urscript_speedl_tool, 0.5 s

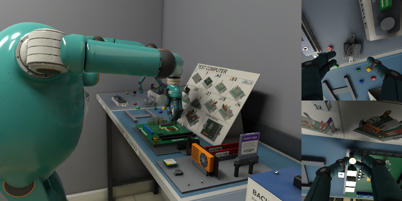R 104 331 1090, 0 100 -1, 50 -1 -87, 7, tips 0 -13 145, 12 12 147, -12 10 146. L 0 284 1455, -1 100 1, 100 1 2, 75, tips 0 47 145, 12 -46 146, -12 -46 147. Base. Camera 1223, 0 23 97, 100 -2 0

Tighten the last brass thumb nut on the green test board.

speedl(in_tool([0.003, 0.002, 0.000, 0.01, -0.01, 2.09]), a=5) # right
rq_move(255) # right
set_thumb([0.000, 0.000, 0.000]) # right
set_index([0.000, 0.000, 0.000]) # right
set_middle([0.000, 0.000, 0.000]) # right
speedl(in_tool([0.000, 0.000, 0.000, 0.00, 0.00, 0.00]), a=5) # left
rq_move(102) # left
set_thumb([0.000, 0.000, 0.000]) # left
set_index([0.000, 0.000, 0.000]) # left
set_middle([0.000, 0.000, 0.000]) # left
set_base([0.000, 0.000, 0.000])
